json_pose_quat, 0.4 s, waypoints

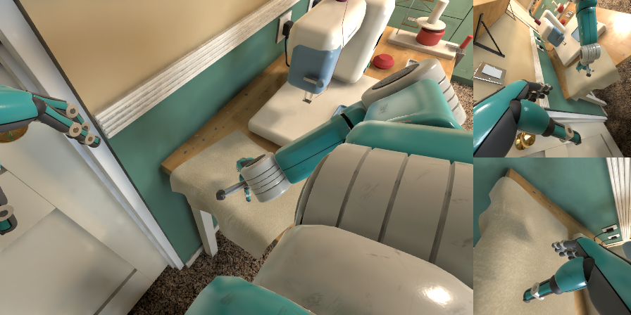R 229 -305 802, 1 -1 -100, 74 -67 2, 63, tips 10 -8 81, 13 70 82, 3 70 83, -9 70 81, -19 68 68. L 247 -67 1109, 0 0 -100, -26 97 0, 63, tips 10 8 81, 14 -69 82, 3 -70 83, -8 -70 80, -19 -69 68. Head -55 52. Camera 80 -64 1257, 35 -50 -79, -82 -57 0
{"right": {"position": [0.229, -0.305, 0.802], "rotation": [0.008, 0.913, 0.407, 0.004], "gripper": 0.063, "thumb": [0.010, -0.008, 0.081], "index": [0.013, 0.070, 0.082], "middle": [0.003, 0.070, 0.083], "ring": [-0.009, 0.070, 0.081], "little": [-0.019, 0.068, 0.068]}, "left": {"position": [0.247, -0.067, 1.109], "rotation": [0.001, 0.131, -0.991, -0.001], "gripper": 0.063, "thumb": [0.010, 0.008, 0.081], "index": [0.014, -0.069, 0.082], "middle": [0.003, -0.070, 0.083], "ring": [-0.008, -0.070, 0.080], "little": [-0.019, -0.069, 0.068]}, "head": [-0.960, 0.908]}

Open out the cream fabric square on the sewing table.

{"right": {"position": [0.228, -0.305, 0.789], "rotation": [0.008, 0.914, 0.407, 0.003], "thumb": [0.010, -0.007, 0.081]}, "left": {"position": [0.247, -0.067, 1.110], "rotation": [0.000, 0.132, -0.991, -0.001]}, "head": [-0.962, 0.905]}
